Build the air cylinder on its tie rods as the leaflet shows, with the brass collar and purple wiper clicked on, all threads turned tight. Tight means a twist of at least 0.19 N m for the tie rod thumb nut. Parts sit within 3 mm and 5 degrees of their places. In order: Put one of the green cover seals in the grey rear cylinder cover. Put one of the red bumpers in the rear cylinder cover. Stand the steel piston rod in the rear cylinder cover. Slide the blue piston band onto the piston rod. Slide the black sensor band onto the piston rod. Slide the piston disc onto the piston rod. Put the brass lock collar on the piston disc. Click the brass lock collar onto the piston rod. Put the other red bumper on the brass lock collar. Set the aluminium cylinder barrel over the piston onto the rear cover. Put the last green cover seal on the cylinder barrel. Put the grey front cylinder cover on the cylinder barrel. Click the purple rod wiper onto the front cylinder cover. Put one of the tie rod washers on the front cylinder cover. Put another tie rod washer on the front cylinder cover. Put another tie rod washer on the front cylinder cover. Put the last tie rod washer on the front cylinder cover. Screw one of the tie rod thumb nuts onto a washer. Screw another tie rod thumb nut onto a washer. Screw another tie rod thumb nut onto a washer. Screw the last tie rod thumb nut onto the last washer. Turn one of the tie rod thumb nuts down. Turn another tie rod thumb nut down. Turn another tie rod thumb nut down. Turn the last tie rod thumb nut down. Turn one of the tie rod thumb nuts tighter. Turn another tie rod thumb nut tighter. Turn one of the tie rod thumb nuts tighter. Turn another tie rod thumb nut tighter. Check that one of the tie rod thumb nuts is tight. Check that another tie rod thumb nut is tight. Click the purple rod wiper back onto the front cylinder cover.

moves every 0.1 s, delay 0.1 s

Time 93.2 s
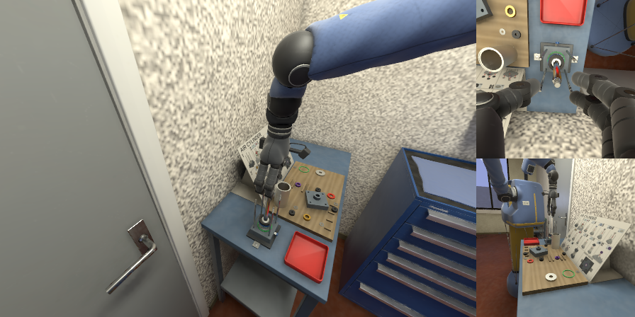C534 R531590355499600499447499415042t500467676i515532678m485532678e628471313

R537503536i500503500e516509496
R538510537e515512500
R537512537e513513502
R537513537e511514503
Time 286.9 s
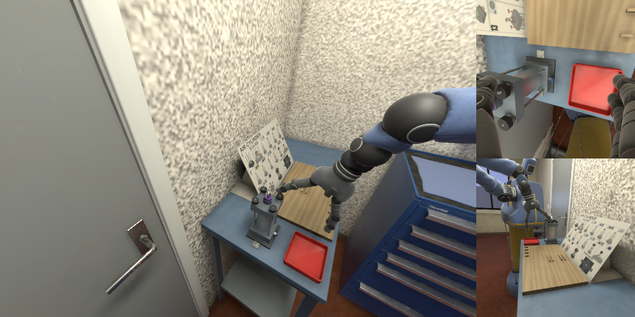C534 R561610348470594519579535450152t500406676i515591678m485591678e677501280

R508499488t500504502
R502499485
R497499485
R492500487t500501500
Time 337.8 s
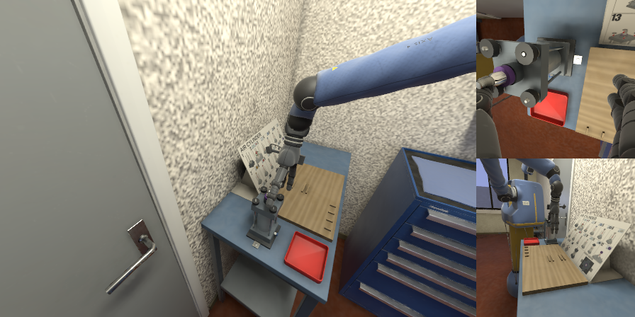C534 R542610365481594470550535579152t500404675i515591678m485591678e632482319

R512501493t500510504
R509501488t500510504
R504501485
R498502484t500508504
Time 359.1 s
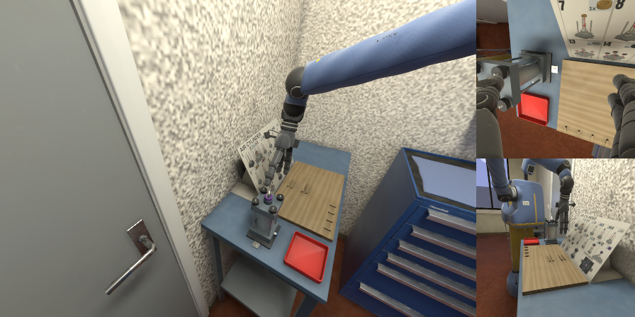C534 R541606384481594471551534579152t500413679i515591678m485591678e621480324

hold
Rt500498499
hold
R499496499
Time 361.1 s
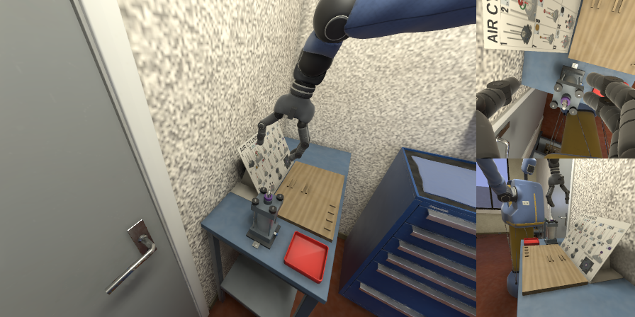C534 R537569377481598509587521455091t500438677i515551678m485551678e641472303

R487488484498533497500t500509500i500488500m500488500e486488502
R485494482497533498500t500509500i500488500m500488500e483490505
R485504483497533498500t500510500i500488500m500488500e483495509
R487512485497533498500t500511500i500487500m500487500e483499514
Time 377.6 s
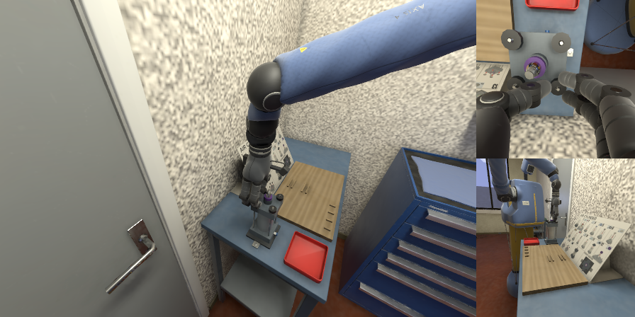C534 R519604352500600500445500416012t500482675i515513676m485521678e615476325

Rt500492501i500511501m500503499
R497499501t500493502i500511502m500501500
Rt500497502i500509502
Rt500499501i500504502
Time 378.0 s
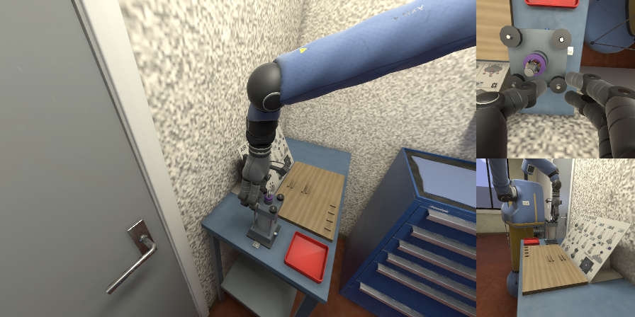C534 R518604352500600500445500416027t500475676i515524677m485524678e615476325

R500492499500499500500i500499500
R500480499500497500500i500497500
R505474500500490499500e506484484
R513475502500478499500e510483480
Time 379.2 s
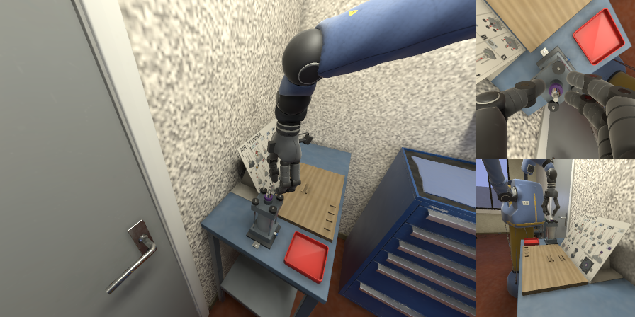C534 R538593356500600500539500408028t500474677i515525678m485524678e629467308

R502518500500477499500e503508507
R500508499501489500500e502504503
hold
hold
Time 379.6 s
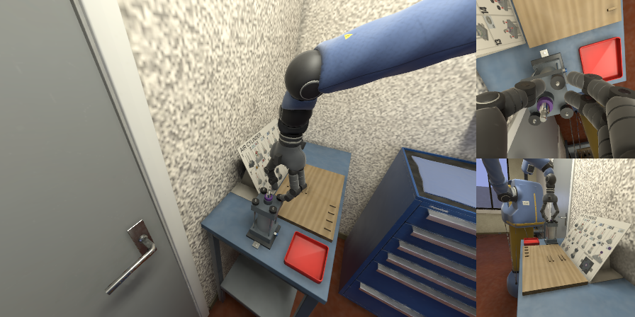C534 R539599357500600500562500422028t500474677i515525678m485524678e629469310

hold
R498504499
R498509499
R498511499
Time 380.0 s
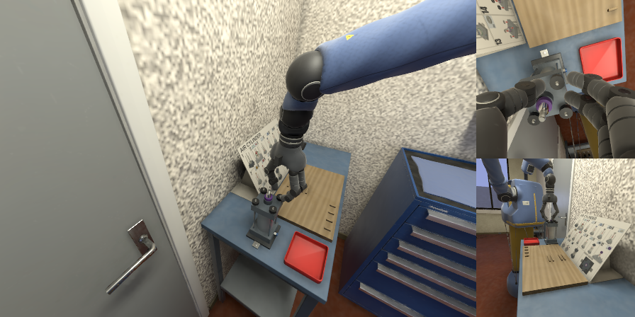C534 R539601356500600500562500422028t500474677i515525678m485524678e629470311

R498509499
R499505499
R499501499
hold
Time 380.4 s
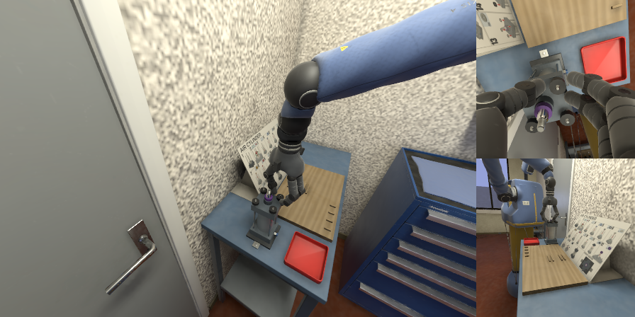C534 R539604356500600500562500422028t500474677i515525678m485524678e629472312

Rt500504500i500495500m500496500
Rt500505500m500495500
Rt500505500i500494500m500495500
Rt500505500i500494500m500495500
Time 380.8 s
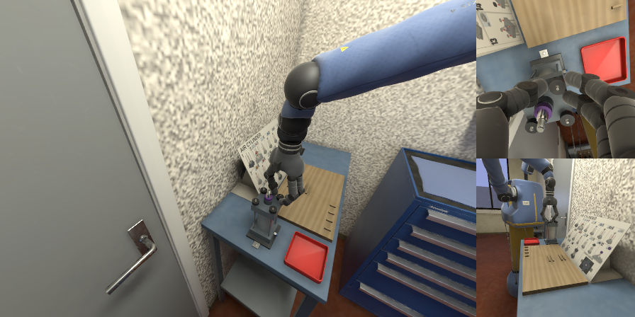C534 R539604356500600500562500422020t500478677i515521678m485521678e629472312

Rt500505500i500494500m500495500
Rt500501500i500498500m500500499
Rt500512495i500491496m500491496
Rt500524488i500481491m500481492
R499499499500502500500t500533481i500474487m500474488
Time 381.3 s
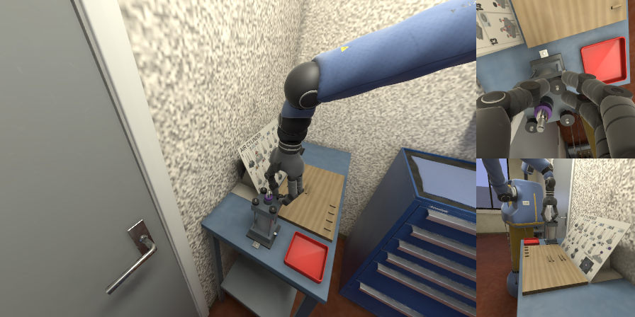C534 R539604356500600500562500422015t500481677i515517679m485518678e629472312

R498499499500511500500t500528485i500478490m500478491
R498499498500522500500t500530484i500476489m500476489
R498499498500527500500e501504502
R497499498500528500500t500528485
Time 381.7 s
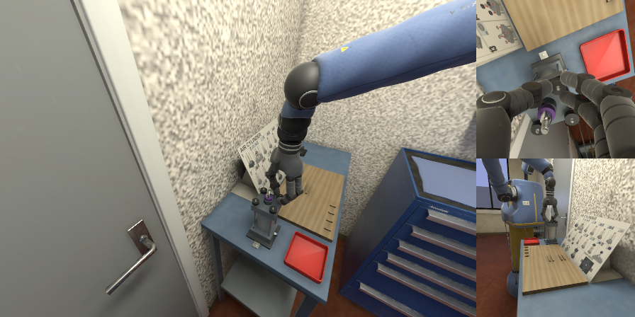C534 R539604357500600501544501410008t500485674i515515677m485516677e629473313

R497500499500529500500m500476489
R497502500499529500500t500519490i500480490m500480491
R497502500499529500500e502507504
R497502500500527500500
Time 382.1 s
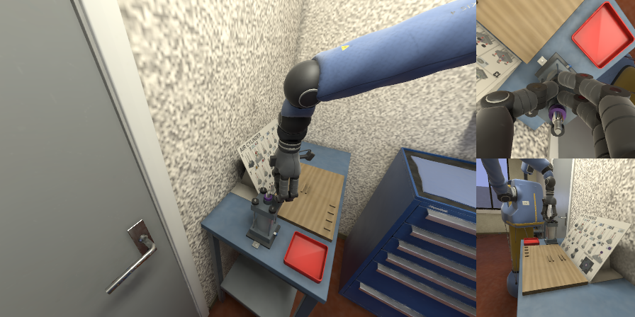C534 R539603357500600500509500400000t500492671i515512677m485514676e630474314

R497502500500518500500
hold
hold
hold
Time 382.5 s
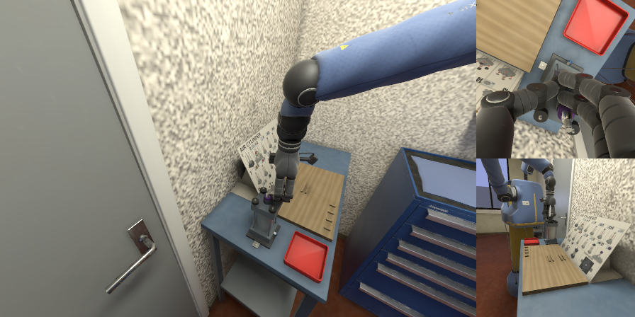C534 R539603357501600500484500401000t500492671i515513677m485514676e630475314

Rt500516491i500482491m500482492
Rt500503498i500493496m500493496
Rt500488504i500507501m500506501
Rt500482505i500512501m500511501
Rt500479506i500513502m500512502
Rt500478506i500511501m500507501
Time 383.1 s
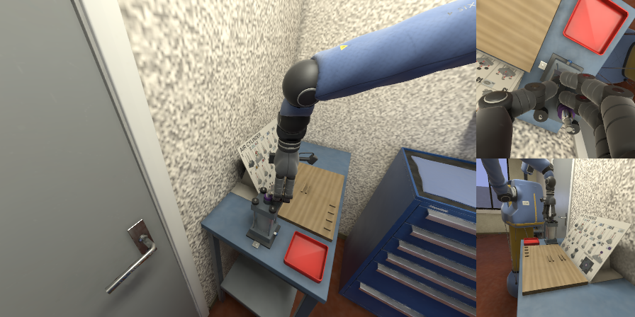C534 R539603357501600500483500401007t500489672i515518677m485518677e630475315

Rt500493502i500504501m500504502
Rt500501500i500500501m500504501
R498493498500499500500t500504499i500498500m500503501
R498482499500498500500
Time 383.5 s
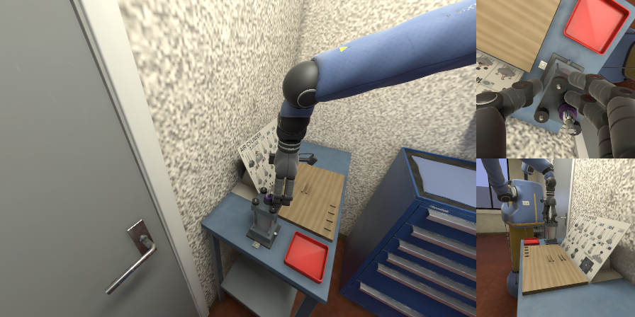C534 R539604357500600500483500401032t500472677i515526679m485525678e630475314

R498476499500491500500
R498477497500479500500t500501500m500499500e500486487
R497481496500470500500e498485488
R496483494500467500500m500498500e497487489
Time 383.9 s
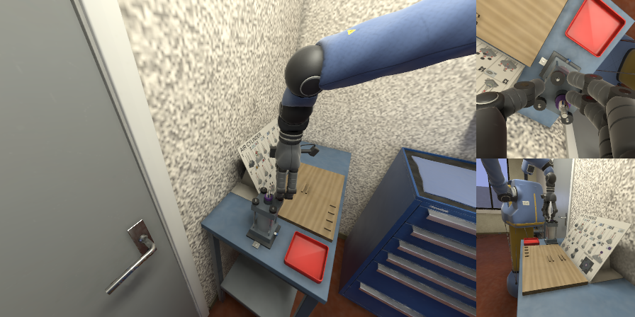C534 R539596356500600500499500400030t500473676i515525678m485526678e630471310

R495484493500467500500e498489490
R494485491500468499500e497489490
R493486489500468499500e497490491
R492489487500468500500e497491491
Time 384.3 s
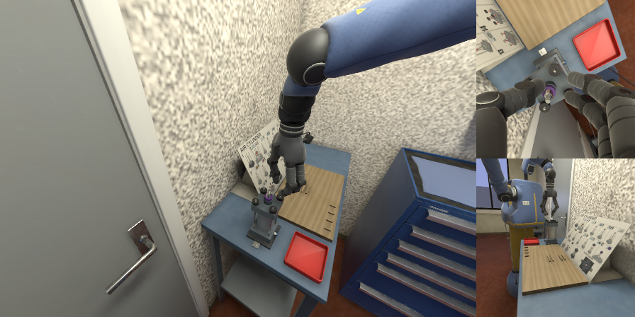C534 R537589353500600500551500414029t500474677i515525678m485524678e628463304

R491491486499467500500
R491495485499467500500
R491501485500468500500
R491506486500468500500e496497500
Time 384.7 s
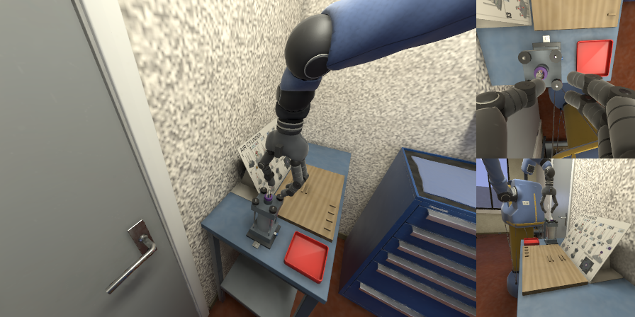C534 R534586348500600500582500443029t500474677i515525678m485524678e627460302

R492509488500468500500e495498502
R494512490500467499500e496502505
R496515493499467500500e498505507
R497516495499468500500
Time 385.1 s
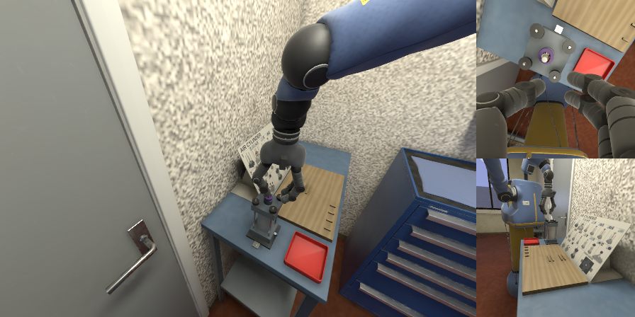C534 R532590344500600501599500487029t500474677i515525678m485524678e624459303

R497516497500468500500
R498516497500468500500
R498512498500475500500e499505506
R499505499500487500500
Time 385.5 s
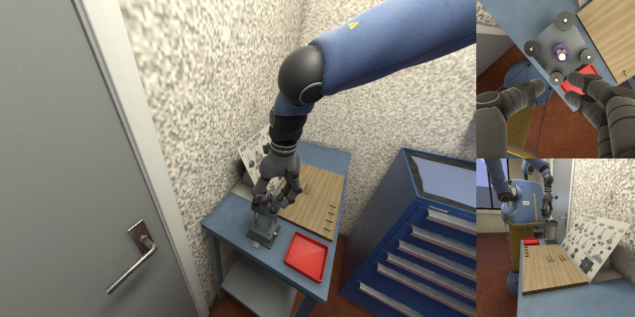C534 R531598342500600500592500539029t500474677i515525678m485524678e622462307

R498500499
hold
hold
R498504500
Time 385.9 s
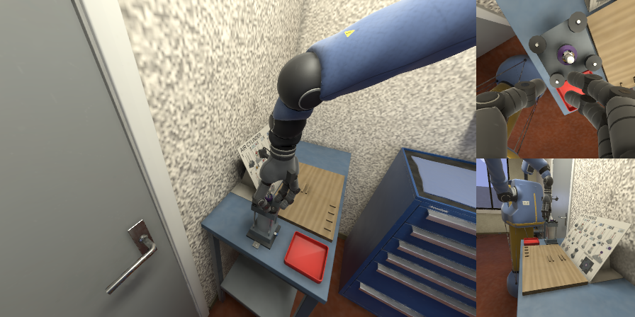C534 R531599342500600500589500545029t500474677i515525678m485524678e622462307

R497509500
R497511500
R498509500
R499505499
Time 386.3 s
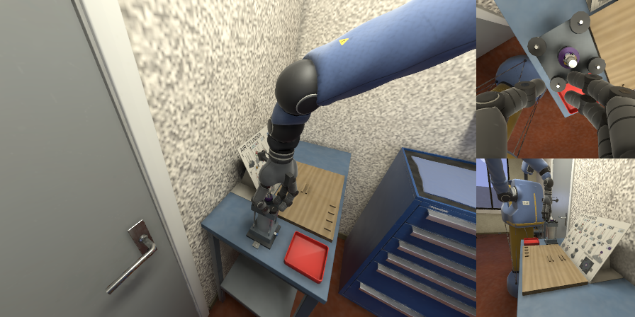C534 R530603342500600500589500545029t500474677i515525678m485524678e621464311

hold
hold
Rt500504500i500496500m500495500
Rt500505500i500495500m500494500
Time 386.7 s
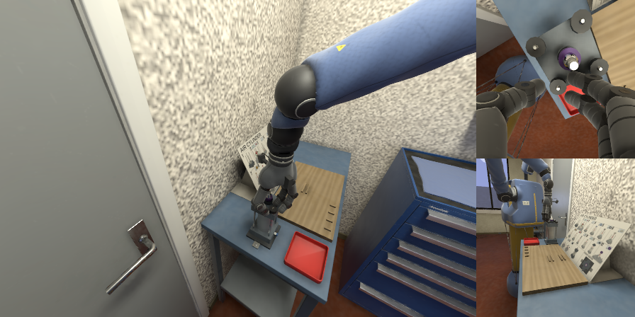C534 R530604342500600500589500545029t500474677i515525678m485524678e621464311

Rt500505500i500495500m500494500
Rt500505500i500495500m500494500
Rt500505500i500495500m500494500
Rt500505500i500495500m500499499
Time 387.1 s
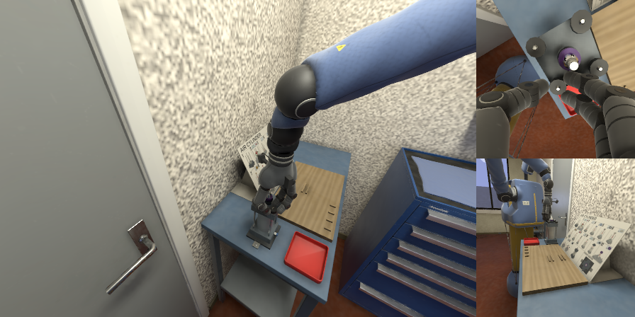C534 R530604342500600500589500545017t500480677i515520678m485518679e621464311

Rt500501500i500499500m500497499
R498499499t500513494i500490496m500488495
Rt500524488i500482492m500478491
Ri500482492
R499498499500503500500t500523488i500482492m500479491
R499498499501515500500t500526486i500480491m500476489
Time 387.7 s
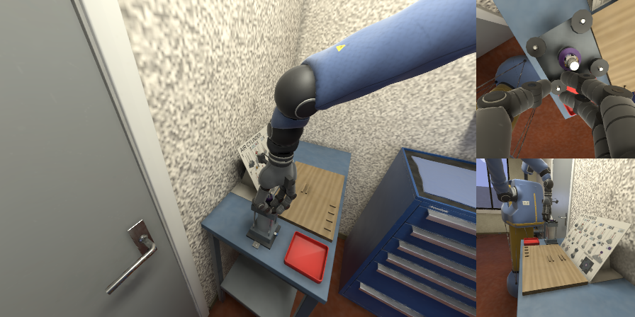C534 R530604342500600500590500544010t500483676i515516678m485516678e621464311

R498498499501528500500t500529484i500477489m500474488e503503500
R498498498500534500500t500530483i500476489m500473487
R498498498500536500500e504504502
R498498498500537500500m500472487
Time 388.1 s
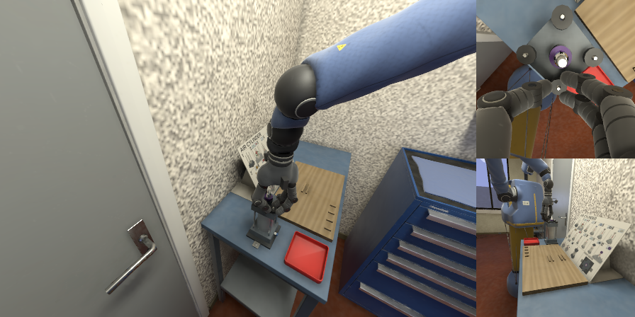C534 R530604342500600500600500507010t500484675i515516677m485516678e622465311

R498498498500536500500e504505503
R498498498500536500500
R497498498500534500500e503505503
R497499498500523500500
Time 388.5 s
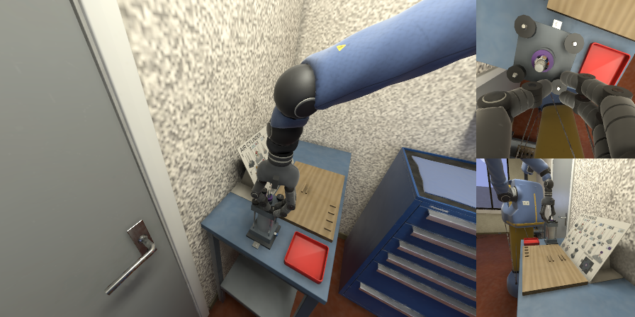C534 R530604343500600500590500457010t500484675i515516677m485516678e622467312

hold
R497498497
hold
Rt500523489i500482492m500479491
Rt500508497i500494498m500492498
Rt500499500i500501500m500501500
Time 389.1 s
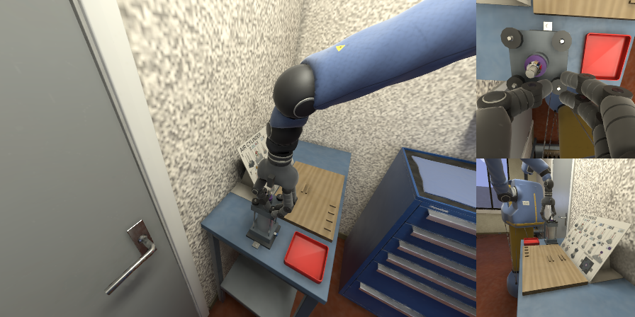C534 R530604343500600500584500446010t500484675i515516677m485517678e622467313

Rt500498500i500502500m500502500
Rt500497499i500503499m500502499
Rt500497499i500504499m500503499
Rt500494500i500507500m500506499
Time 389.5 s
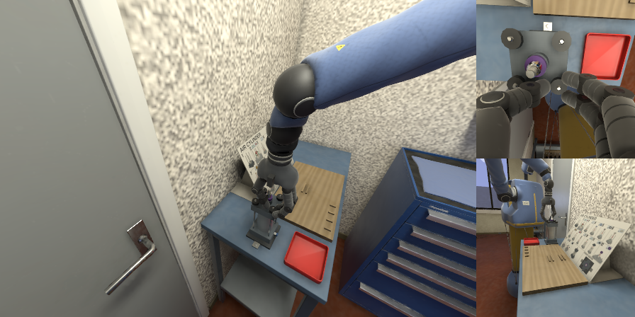C534 R530604343500600500583500445016t500481676i515518678m485520679e622467312

Rt500495501i500505500m500505500
R499499499500499500500t500496501i500504500m500503500
R500498501500491500500i500501500
R500496501500481500500
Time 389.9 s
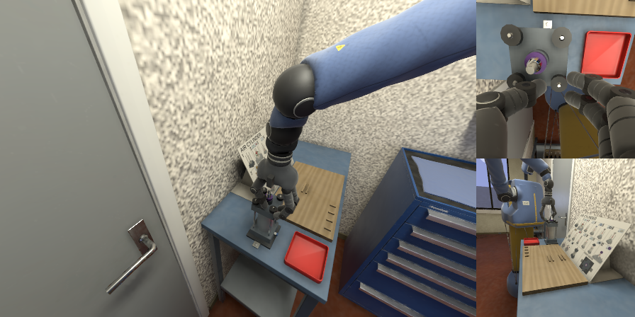C534 R530604343500600500584500446028t500475676i515526678m485525678e623467313

R500496500500468500500i500499500e500495495
R499498498500457500500e498494495
R498499497500452499500
R499499498500451499500e499497497
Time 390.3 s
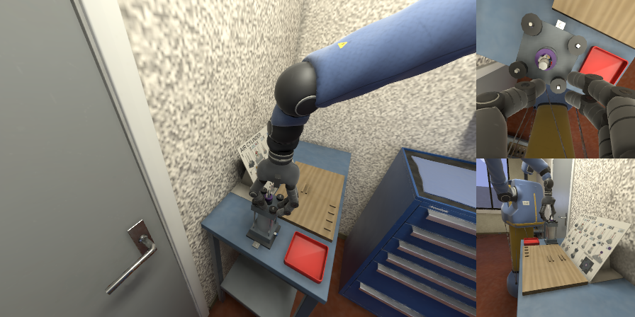C534 R530603343500600500599500486028t500475676i515525678m485525678e622465311

R500500499500458500500
R500501499500475500500
R499502499500489500500
hold
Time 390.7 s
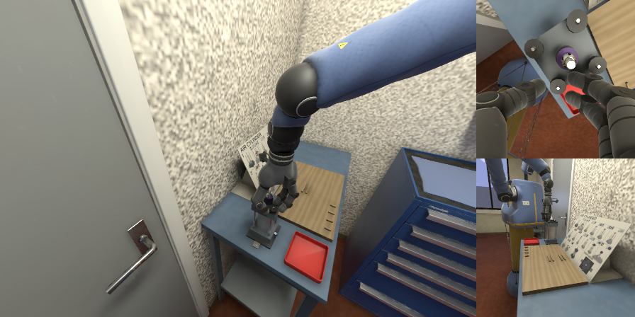C534 R530603343500600500590500543028t500475676i515525677m485525678e621464311

Rt500504500i500496500m500495500
hold
Rt500504500m500495500
Rt500504500i500496500m500495500
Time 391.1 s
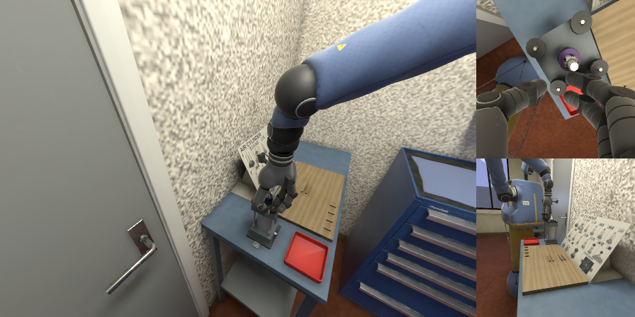C534 R530604342500600500590500544022t500477676i515522678m485522678e621464311

R499499499t500504500m500495500
Rt500504501i500496501m500495500
Rt500501501i500496501m500501500
Rt500499500i500496500
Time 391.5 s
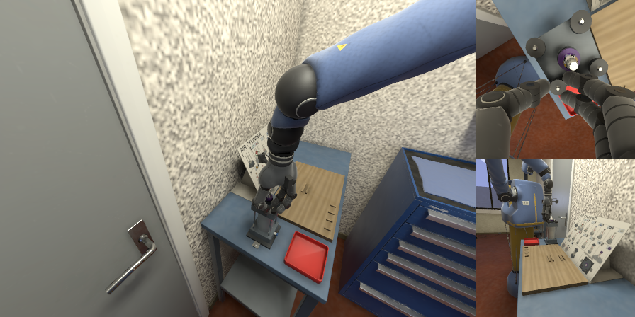C534 R530604342500600500590500544015t500481677i515519678m485518679e621464311

Rt500506498i500497499m500494498
Rt500517493i500489495m500485495
Rt500524489i500483492m500479492
Rt500524488i500483492
R499499499500507500500i500483493
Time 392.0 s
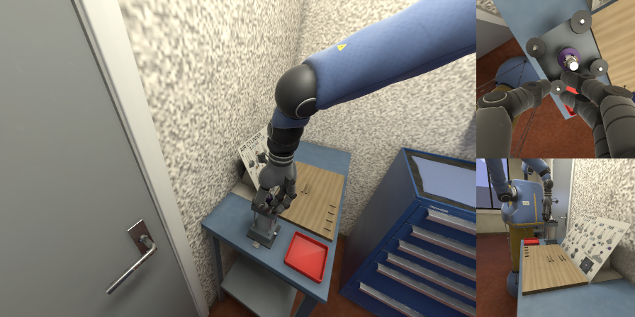C534 R530604342500600500590500544010t500484676i515516677m485516678e621464311

R499498499500520500500t500523489e502501500
R499498498500531500500t500526487i500481492m500478491
R498499498500535500500t500529485i500479491m500475489
R498499498500537500500t500532482i500477489m500471486e503505503
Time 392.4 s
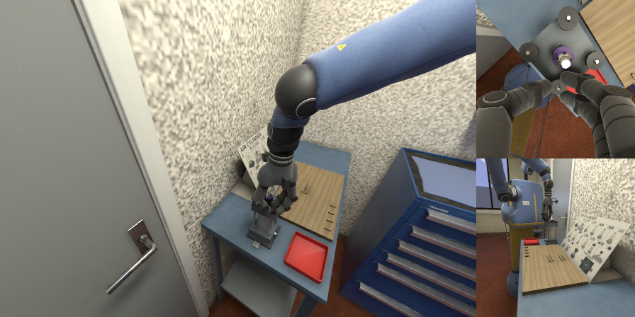C534 R530604343500600500599500515010t500484676i515515677m485518679e622465311

R499500497500537500500t500531483i500479490m500469485
R498501495500537500500t500528485i500484493m500466484
R497502495500536500500i500483491m500471487e502507505
R497503495499530500500e500505504
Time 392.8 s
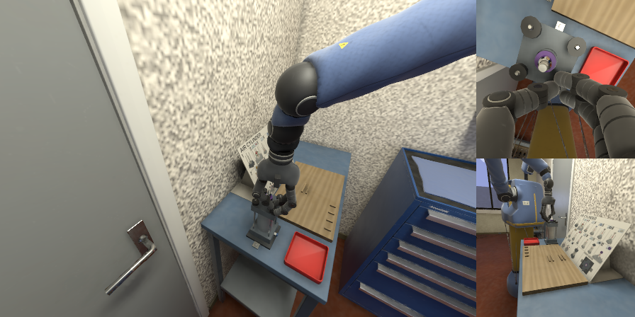C534 R530603343500600501595501469000t500494671i515507675m485517678e623466311

R496503495499517500500e500504504
Re500505504
R496503494
hold
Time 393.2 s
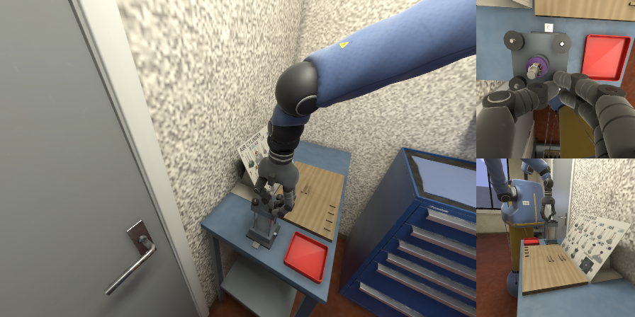C534 R530603343499600501584501446000t500494672i515506675m485517678e623466311

Rt500519490i500487493m500474489
Rt500506497i500498498m500486494
Rt500488503i500512502m500501499
Rt500481505i500518503m500507500
Rt500478506i500521504m500507501
Rt500476507i500524505m500506501
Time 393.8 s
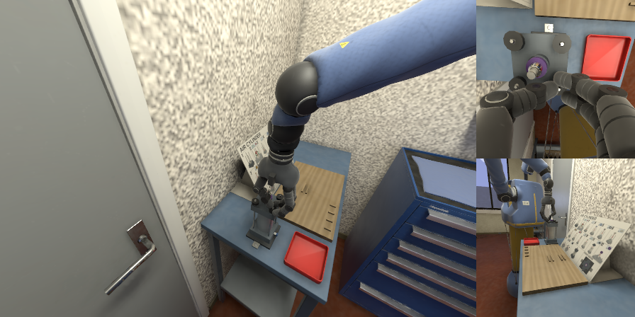C534 R530603344499600501584501445000t500491671i515507674m485520677e623466311

Rt500493502i500526506m500504501
Rt500501500i500528506
R499501492498497500500t500504499i500531507m500501500
R500500493498488499500i500533507
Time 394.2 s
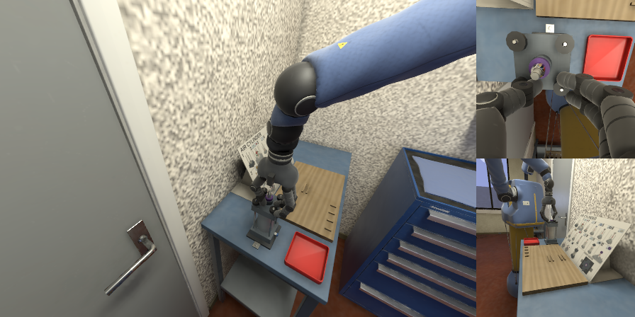C534 R530603344500600502583501445025t500471677i515511673m485527679e623466311

R500500494499477499500i500533507m500498499
R499499498500464500500i500501501e500499499
R499500500499454500500i500486499m500498500
R499500499499451499500i500483498e498496497
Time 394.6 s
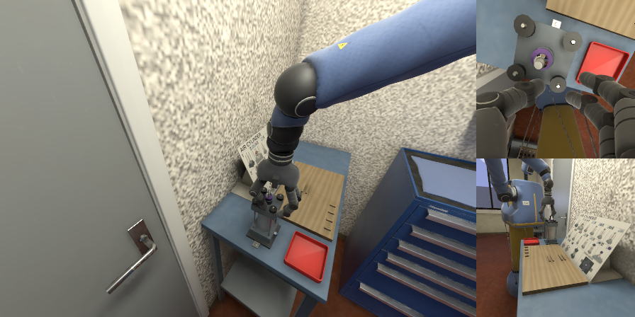C534 R530603343500600501599500484036t500474677i515539680m485525678e622466312

R499500499500452499500
R499500498500465500500
R499501498500481500500e502500500
R499501499500493500500
